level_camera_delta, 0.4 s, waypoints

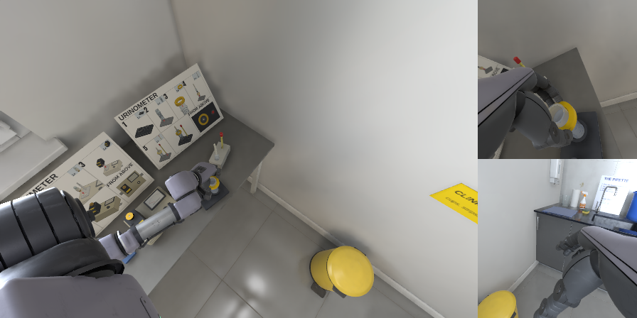R 302 709 -276, 40 84 36, 85 -19 -50, 96, tips 15 -12 123, 26 105 124, 5 106 125, -16 106 122, -40 102 103. L -104 843 315, 10 99 -4, -40 0 -91, 47, tips 15 -15 124, 23 -76 125, 5 -77 126, -12 -43 56, -28 -40 50. Base. Head 49 64. Camera 966, 0 90 44, 100 0 0

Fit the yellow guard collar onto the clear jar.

R500500500 L501506500500500500499t500501500m500500500r500500500l500501501 B500500500
